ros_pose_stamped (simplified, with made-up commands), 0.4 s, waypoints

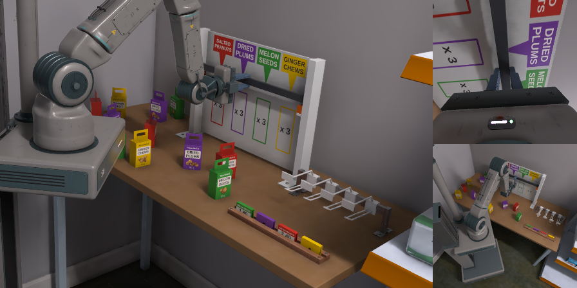R 502 446 254, 68 73 0, 0 0 100, 21. Base. Camera 458 -1290 707, -2 93 -36, 100 5 8
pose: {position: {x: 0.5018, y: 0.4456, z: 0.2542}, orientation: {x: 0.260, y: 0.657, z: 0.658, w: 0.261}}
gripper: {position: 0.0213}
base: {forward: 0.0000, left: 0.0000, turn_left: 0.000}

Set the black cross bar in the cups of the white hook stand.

pose: {position: {x: 0.5020, y: 0.4463, z: 0.2443}, orientation: {x: 0.259, y: 0.656, z: 0.659, w: 0.261}}
gripper: {position: 0.0000}
